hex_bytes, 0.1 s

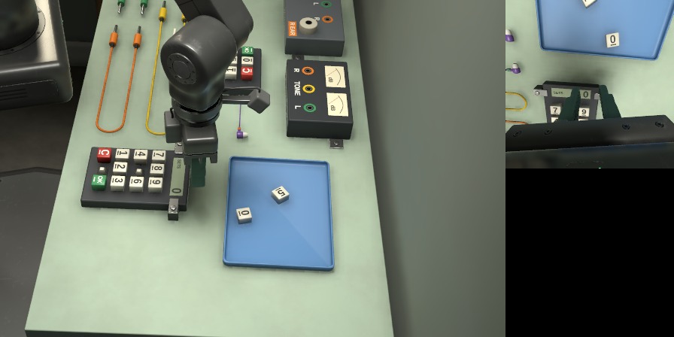R -40 878 788, -1 100 0, 15 0 -99, 29. Camera 954, 4 74 67, 100 -5 0

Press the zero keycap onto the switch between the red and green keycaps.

8B987C8348018017D2BD0
